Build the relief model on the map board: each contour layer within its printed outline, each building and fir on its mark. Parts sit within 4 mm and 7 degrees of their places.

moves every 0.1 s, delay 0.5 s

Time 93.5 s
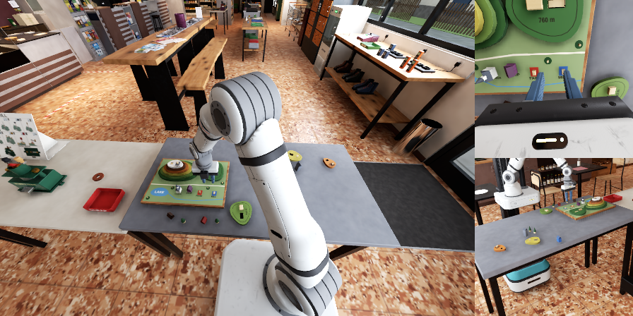C549 R472669352500600500600500499033e507537306

R528515482
R514510491500499499500
hold
R501500499
R500500500
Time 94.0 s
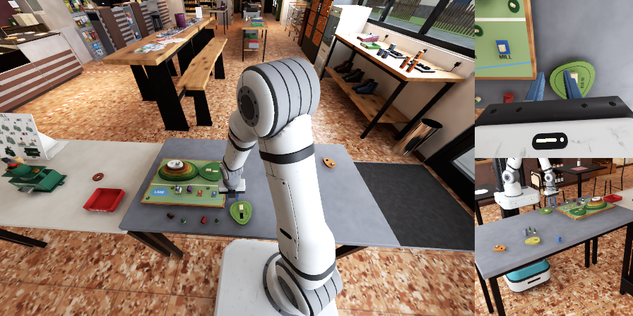C549 R502678333499600500600501502033e517533304

hold
hold
R501505500
R501511500
R501514500
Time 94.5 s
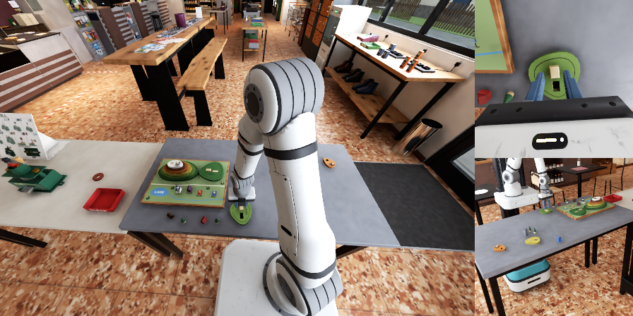C549 R506681331500600500600500503033e518533306

R500513500500499500477
R500508500
hold
hold
hold
